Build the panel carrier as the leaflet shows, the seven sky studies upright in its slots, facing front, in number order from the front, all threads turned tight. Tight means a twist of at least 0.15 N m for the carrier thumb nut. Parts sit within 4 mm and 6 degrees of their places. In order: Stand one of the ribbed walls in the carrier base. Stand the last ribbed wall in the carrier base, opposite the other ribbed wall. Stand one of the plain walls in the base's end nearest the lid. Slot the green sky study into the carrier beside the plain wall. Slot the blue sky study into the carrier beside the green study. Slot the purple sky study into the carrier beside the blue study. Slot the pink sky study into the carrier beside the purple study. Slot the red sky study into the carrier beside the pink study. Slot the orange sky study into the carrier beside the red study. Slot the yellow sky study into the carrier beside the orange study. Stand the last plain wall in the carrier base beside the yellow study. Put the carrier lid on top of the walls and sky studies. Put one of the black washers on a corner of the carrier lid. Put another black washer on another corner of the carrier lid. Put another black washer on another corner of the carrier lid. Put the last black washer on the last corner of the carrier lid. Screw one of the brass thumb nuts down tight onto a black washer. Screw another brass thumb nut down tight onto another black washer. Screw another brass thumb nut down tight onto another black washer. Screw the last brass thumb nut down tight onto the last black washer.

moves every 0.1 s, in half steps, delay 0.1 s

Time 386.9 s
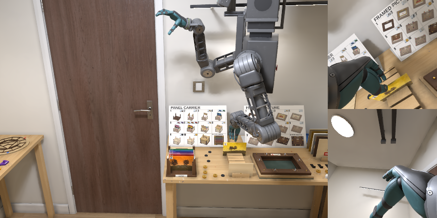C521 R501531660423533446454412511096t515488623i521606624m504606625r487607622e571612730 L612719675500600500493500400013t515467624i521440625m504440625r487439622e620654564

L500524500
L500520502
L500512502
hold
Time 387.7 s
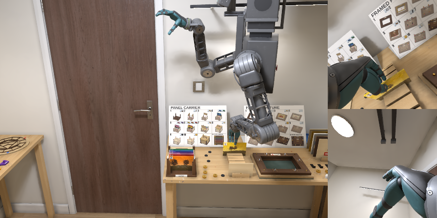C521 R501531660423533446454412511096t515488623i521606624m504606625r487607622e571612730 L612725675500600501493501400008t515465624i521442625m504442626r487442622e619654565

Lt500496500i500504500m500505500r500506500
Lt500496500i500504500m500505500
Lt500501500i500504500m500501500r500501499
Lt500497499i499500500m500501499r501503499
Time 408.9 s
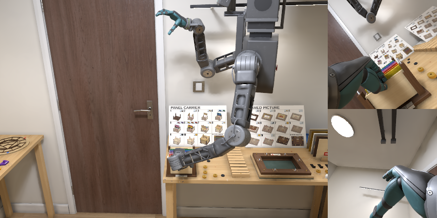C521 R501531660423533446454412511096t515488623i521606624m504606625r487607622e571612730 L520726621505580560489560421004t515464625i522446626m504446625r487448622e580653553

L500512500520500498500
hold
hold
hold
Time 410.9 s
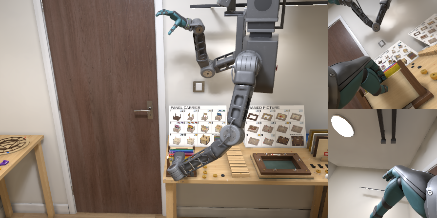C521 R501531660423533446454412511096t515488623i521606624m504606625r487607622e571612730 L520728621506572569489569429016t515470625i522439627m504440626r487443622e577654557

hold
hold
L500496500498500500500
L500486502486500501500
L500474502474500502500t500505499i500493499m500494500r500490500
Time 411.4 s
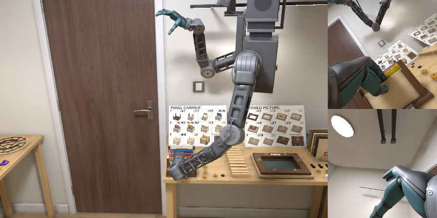C521 R501531660423533446454412511096t515488623i521606624m504606625r487607622e571612730 L520727621506573568489568428017t515470625i522439627m504440626r487443622e577654557

L498464504468500503500t500504500i500494499
L499462506466498501500t500502500i499496499r501493499
L501462516464498501500t500499500m500499500
L502464524464500501500i500501500
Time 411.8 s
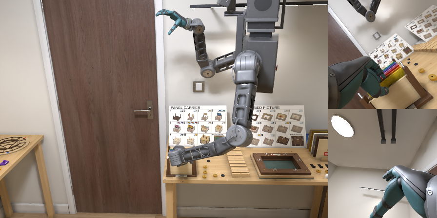C521 R501531660423533446454412511096t515488623i521606624m504606625r487607622e571612730 L520720621505588548489548413025t515474625i521433626m504434626r487434622e583650547

L501464534464500503500i500501500
L502466540464500503500
L504468544464500501500
L504470548464498499500
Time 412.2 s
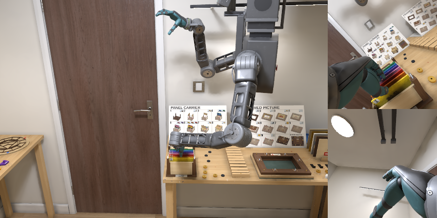C521 R501531660423533446454412511096t515488623i521606624m504606625r487607622e571612730 L521713629503598519487520403024t515472624i521434626m504434625r488434621e577645540

L504474564466498499500
L505480580472498499500
L507488596484496496500
L508498602493496493500
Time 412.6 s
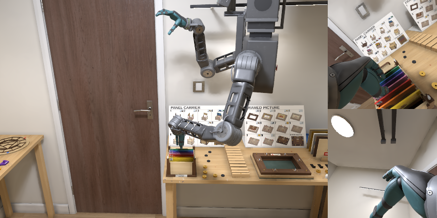C521 R501531660423533446454412511096t515488623i521606624m504606625r487607622e571612730 L522709642504600500489501401024t515472624i521434626m504434625r488434621e570647547

L510504606499496492500
L508506608501496492500
L510506608499496492500
L508508604499498494500
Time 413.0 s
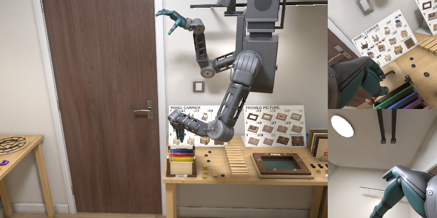C521 R501531660423533446454412511096t515488623i521606624m504606625r487607622e571612730 L524710667511599499492499400024t515472624i521434626m504434625r488434621e563652571

L507524596499498494500
L508548584
L508574564502498498500
L504588540
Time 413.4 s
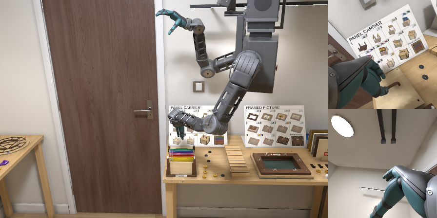C521 R501531660423533446454412511096t515488623i521606624m504606625r487607622e571612730 L526717683514599498493499400024t515472624i521434626m504434625r488434621e561653585

L502584524
L502566518
L501538510
L500516502
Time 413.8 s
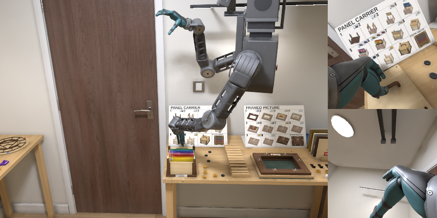C521 R501531660423533446454412511096t515488623i521606624m504606625r487607622e571612730 L526734689514599499494500400024t515472624i521434626m504434625r488434621e562651599

hold
L500502500
hold
hold
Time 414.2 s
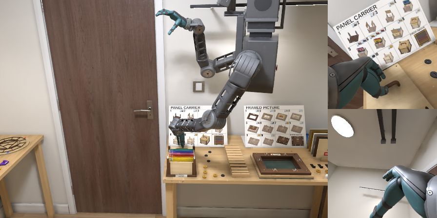C521 R501531660423533446454412511096t515488623i521606624m504606625r487607622e571612730 L526735689514599499494500400024t515472624i521434626m504434625r488434621e562651599

L498512498
L498524498
L498530498
L500530500
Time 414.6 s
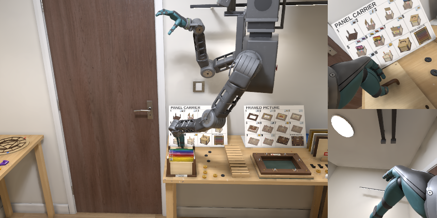C521 R501531660423533446454412511096t515488623i521606624m504606625r487607622e571612730 L526739688514599499494500400024t515472624i521434626m504434625r488434621e561650601

L500528500
L500524500
L500514500
L500506500
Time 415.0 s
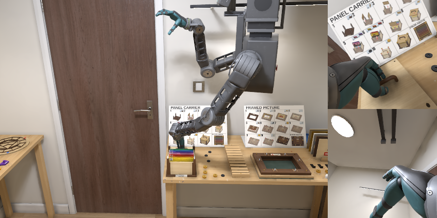C521 R501531660423533446454412511096t515488623i521606624m504606625r487607622e571612730 L526743688514599499494500400024t515472624i521434626m504434625r488434621e561649605

hold
Lt500495500i500506500m500505500r500504500
hold
Lt500495500i500506500m500506500r500504500
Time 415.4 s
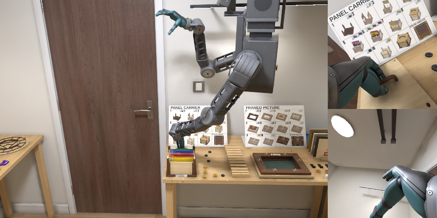C521 R501531660423533446454412511096t515488623i521606624m504606625r487607622e571612730 L526744688514599499494500400016t515469624i521438626m504438626r488437621e561649606

Lt500495500i500506500m500506500r500504500
Lt500496500i500506500m500506500r500504500
Lt500496500i500507500m500506500r500504500
Lt500495500i500501499m500506500r500504500
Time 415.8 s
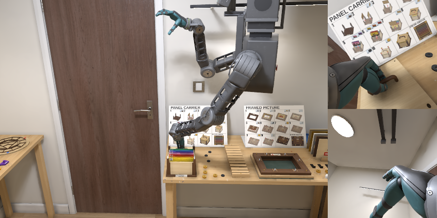C521 R501531660423533446454412511096t515488623i521606624m504606625r487607622e571612730 L526744688514599499494500400007t515465625i521443626m504444626r488441621e561649606

Lt500497499i500504498m500501499r500510500
Lt501495498i500504498
Lt501494498i500506499m500501499r500507500
Li499506499r499500500
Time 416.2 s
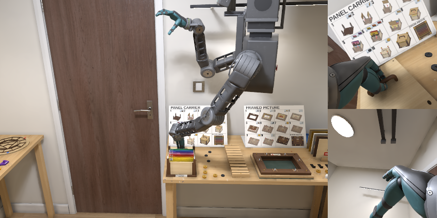C521 R501531660423533446454412511096t515488623i521606624m504606625r487607622e571612730 L526744688514599499494500400004t515464624i521445626m504446625r488449622e561649606

Lt500494499r500500499
hold
L500496500
L500486500
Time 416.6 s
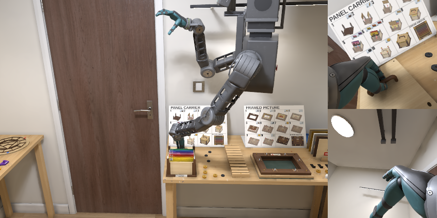C521 R501531660423533446454412511096t515488623i521606624m504606625r487607622e571612730 L526744688514599499494500400003t515464625i521446626m504447625r487448622e561649606

L500474500e497508472
L500454500e496510460
L498436500
L498418500
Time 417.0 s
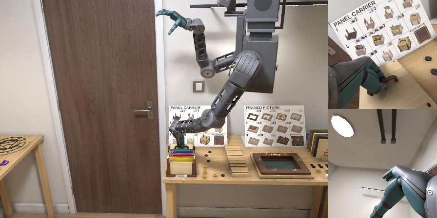C521 R501531660423533446454412511096t515488623i521606624m504606625r487607622e571612730 L526736688514599499494500400003t515464625i521445626m504447625r487448622e561650600

L500406500
L500398500
L500400496
L498410482
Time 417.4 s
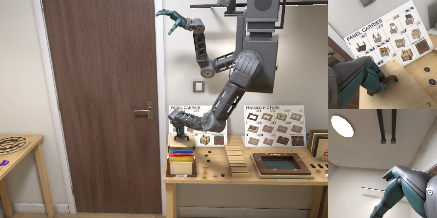C521 R501531660423533446454412511096t515488623i521606624m504606625r487607622e571612730 L526714688514599499494500400003t515464625i521446626m504447625r487448622e559651589

L497426464
L496456434
L494484412500502498500
L492500398
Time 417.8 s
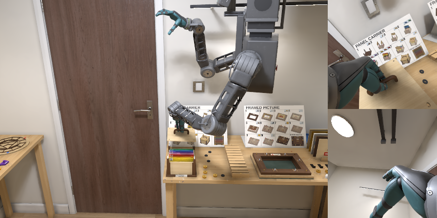C521 R501531660423533446454412511096t515488623i521606624m504606625r487607622e571612730 L525704675514599499493500400003t515464625i521446626m504447625r487448622e559651576

L493502400500502498500
L493502400498504496500
L493502402
L492504418
